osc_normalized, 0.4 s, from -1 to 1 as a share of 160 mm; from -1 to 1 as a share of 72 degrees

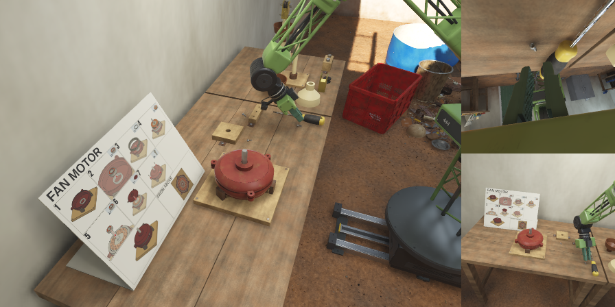R 735 -113 35, -64 3 -77, -5 -100 0, 16. Base. Camera 1091 866 728, -7 -76 -65, -100 10 0

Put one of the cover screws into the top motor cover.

[-0.003, -0.004, -0.047, 0.001, 0.004, 0.002, 0.70, 0.000, 0.000, 0.000]
